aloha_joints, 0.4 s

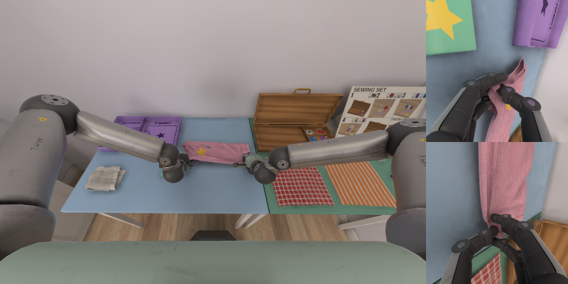R joints 83 45 -123 124 -36 -64 143, 509 -184 811, 67 0 -74, 74 6 67, 1, tips 0 -6 142, 23 -2 144, 0 12 149, -23 -8 142. L joints 89 29 -128 121 -51 -61 -8, 515 137 811, 67 0 -74, 74 -1 67, 0, tips 0 6 143, 23 8 142, 0 -12 149, -23 0 144. Torso joints 724. Base. Head 0 52. Camera 130 -1 1444, 62 0 -79, 0 -100 0
[1.555, 0.502, -2.230, 2.106, -0.884, -1.071, -0.144, 0.00, 0.000, 0.006, 0.143, 0.023, 0.008, 0.142, 0.000, -0.012, 0.149, -0.023, 0.000, 0.144, 1.447, 0.786, -2.140, 2.167, -0.626, -1.112, 2.490, 0.01, 0.000, -0.006, 0.142, 0.023, -0.002, 0.144, 0.000, 0.012, 0.149, -0.023, -0.008, 0.142, 0.724, 0.000, 0.000, 0.000, -0.001, 0.901]

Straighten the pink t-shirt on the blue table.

[1.555, 0.504, -2.228, 2.110, -0.891, -1.073, -0.138, 0.26, 0.000, 0.026, 0.145, 0.023, -0.021, 0.147, 0.000, -0.024, 0.146, -0.023, -0.023, 0.147, 1.447, 0.787, -2.141, 2.167, -0.625, -1.112, 2.489, 0.26, 0.000, -0.027, 0.145, 0.023, 0.023, 0.146, 0.000, 0.024, 0.146, -0.023, 0.021, 0.147, 0.724, 0.000, 0.000, 0.000, -0.002, 0.901]
